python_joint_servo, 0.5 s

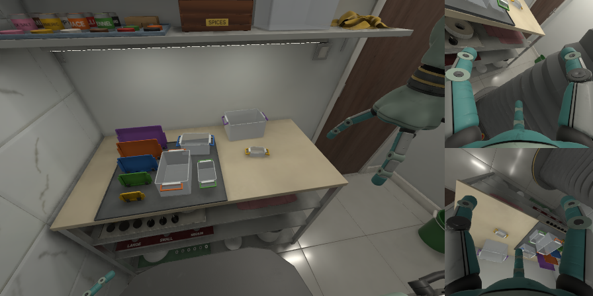R joints 4 123 9 120 -82 98 89, 318 -390 382, 3 6 -100, 0 100 6, 142, tips 0 -82 147, 71 41 147, -71 41 147. L joints -58 26 31 138 -90 67 -118, 182 218 112, 52 -79 -32, -9 -43 90, 142, tips 0 82 147, 71 -41 147, -71 -41 147. Torso joints 457. Base. Camera 104 -14 640, 74 -12 -67, -17 -99 0
right.servo_j([0.068, 2.146, 0.163, 2.086, -1.440, 1.711, 1.558])
right.gripper.move(0.142)
right.move_thumb(0.000, -0.082, 0.147)
right.move_index(0.071, 0.041, 0.147)
right.move_middle(-0.071, 0.041, 0.147)
left.servo_j([-1.005, 0.450, 0.536, 2.402, -1.565, 1.166, -2.052])
left.gripper.move(0.142)
left.move_thumb(0.000, 0.082, 0.147)
left.move_index(0.071, -0.041, 0.147)
left.move_middle(-0.071, -0.041, 0.147)
torso.move(0.457)
base.move(0.000, 0.000, 0.000)

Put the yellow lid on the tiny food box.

right.servo_j([0.174, 2.010, 0.028, 2.081, -1.311, 1.489, 1.571])
left.servo_j([-1.006, 0.450, 0.538, 2.405, -1.565, 1.165, -2.049])
torso.move(0.456)
